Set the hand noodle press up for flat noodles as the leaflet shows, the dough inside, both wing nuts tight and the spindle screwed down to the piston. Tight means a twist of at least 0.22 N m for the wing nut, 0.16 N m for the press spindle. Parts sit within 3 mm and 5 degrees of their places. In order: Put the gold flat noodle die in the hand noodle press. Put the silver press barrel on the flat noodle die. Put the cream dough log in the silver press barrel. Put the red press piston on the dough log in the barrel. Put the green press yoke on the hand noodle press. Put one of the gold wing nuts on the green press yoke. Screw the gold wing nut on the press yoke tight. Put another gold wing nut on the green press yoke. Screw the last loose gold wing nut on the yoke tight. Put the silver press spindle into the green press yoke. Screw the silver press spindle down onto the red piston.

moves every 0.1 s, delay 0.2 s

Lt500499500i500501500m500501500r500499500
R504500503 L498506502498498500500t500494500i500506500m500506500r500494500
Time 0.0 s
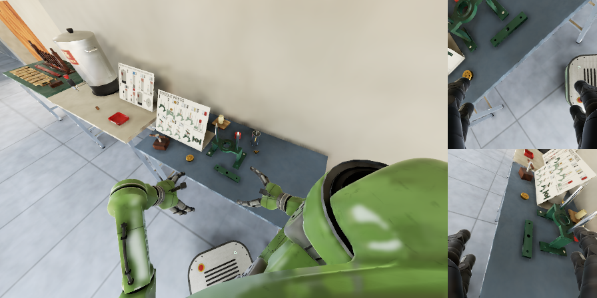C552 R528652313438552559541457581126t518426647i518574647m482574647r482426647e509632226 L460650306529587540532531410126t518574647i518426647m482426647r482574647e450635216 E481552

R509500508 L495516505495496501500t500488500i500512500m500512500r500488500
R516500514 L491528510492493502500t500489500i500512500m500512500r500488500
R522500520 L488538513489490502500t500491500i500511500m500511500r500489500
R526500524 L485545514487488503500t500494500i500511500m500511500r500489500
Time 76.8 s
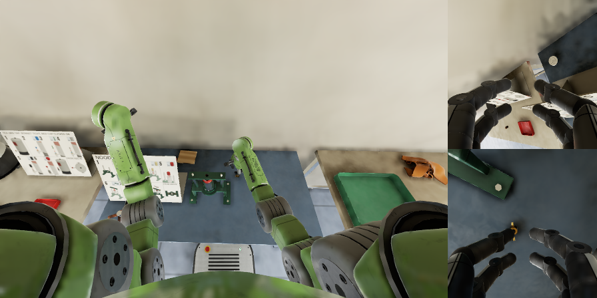C555 R523704352498600505455495589018t518483646i518517647m482517646r482484647e542634274 L386622359446570546559571461028t518522647i518478647m482478647r482522647e440625272 E500554

hold
hold
hold
hold
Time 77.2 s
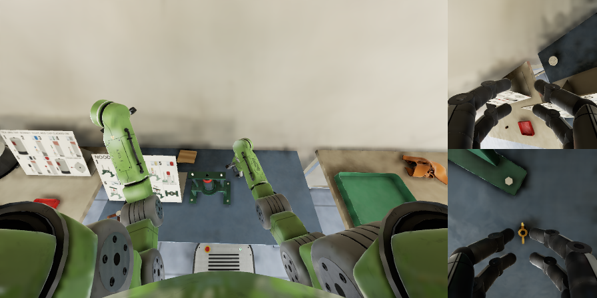C555 R525708350500600500453500588018t518483646i518517647m482517646r482484647e542634275 L386622359446571546559571461028t518522647i518478647m482478647r482522647e440624272 E500554

hold
hold
R500500500
hold
hold
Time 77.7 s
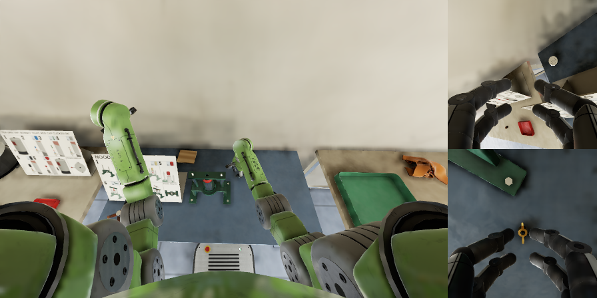C555 R525708350500600500453500588018t518483646i518517647m482517646r482484647e542634275 L386622359446571546559571461028t518522647i518478647m482478647r482522647e440624272 E500554

hold
R500506499
R500513499
R500519499
R500520499500501500500t500502500i500497500m500497500r500503500
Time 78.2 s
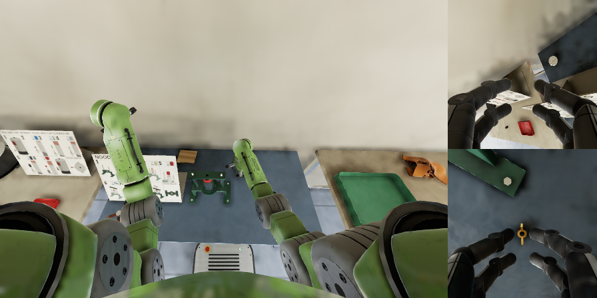C555 R524710350500600500453500588018t518483646i518517647m482517646r482484647e541634276 L386622359446570546559571461028t518522647i518478647m482478647r482522647e440624272 E500554

R500517499t500504500i500495500m500495500r500505500
R501511499501500500500t500504500r500505500
R500505499t500504500i500495500m500495500r500505500
Rt500504500i500495500m500495500r500505500
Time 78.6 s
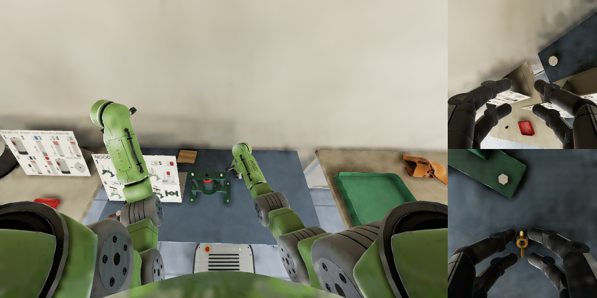C555 R524718350500600499454501589012t518486646i518514647m482514647r482486647e541634277 L386622359446571546559571461028t518522647i518478647m482478647r482522647e440624272 E500554

Rt500504500i500495500m500495500r500505500
R501499499t500504500i500495500m500495500r500505500
Rt500504500i500495500m500499500r500501500
Rt500504499i500493497m500493497r500508497
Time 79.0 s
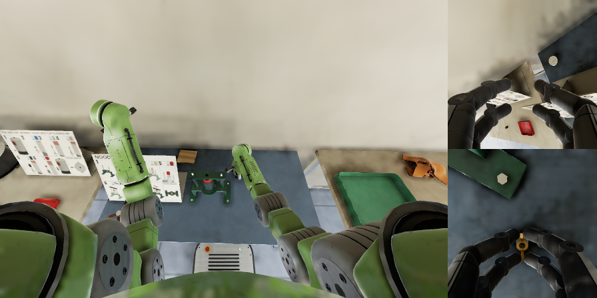C555 R524718350500600500454500589003t518490646i518509647m482509647r482491647e541635277 L386622359446570546559571461028t518522647i518478647m482478647r482522647e440624272 E500554

Rt500512494i500481490m500481490r500520490
Rt500519489i500471482m500470482r500530482
R501498499t500521487i500470480m500469480r500531480
R500492499500499500500t500520488
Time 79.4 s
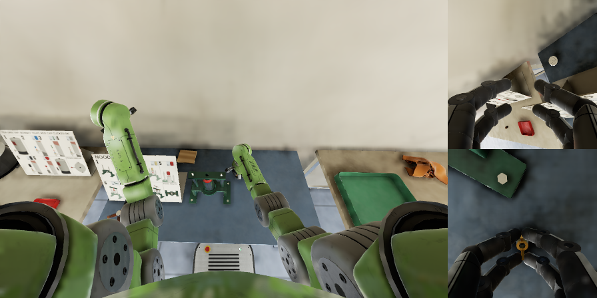C555 R524718350500600500454500589000t518492646i518507647m482508646r482493647e541635277 L386622359446571546559571461028t518522647i518478647m482478647r482522647e440624272 E500554

R499484500500498500500m500470481
R494474501500495500500i500471481
R489467502500491500500
R482460504500485500500
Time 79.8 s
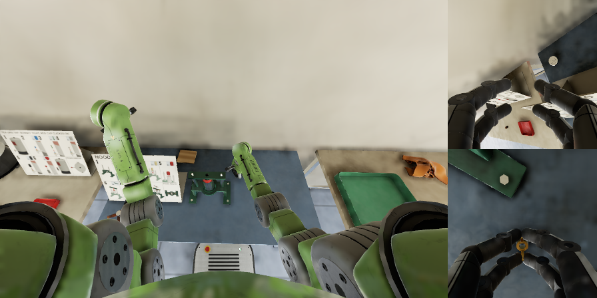C555 R524714350500600500452500588000t518493646i518506646m482507646r482493646e541635277 L386622359446571546559571461028t518522647i518478647m482478647r482522647e440624272 E500554

R477457506499480500500
R473455507499477500500
R472454507499476500500
R470454506499475500500
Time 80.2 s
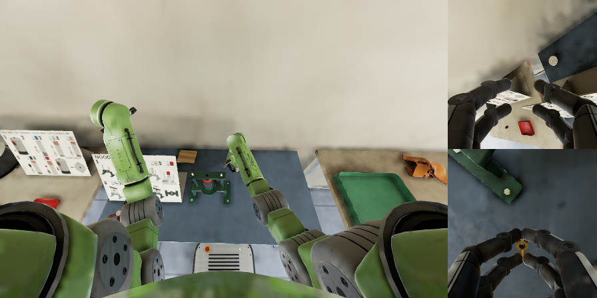C555 R516698353500600501433500575000t518493646i518506646m482507646r482493646e539631278 L386622359446570546559571461028t518522647i518478647m482478647r482522647e440624272 E500554

R469456503499475500500
R467459497500475500500
R466462491500475500500
R464463487499475500500
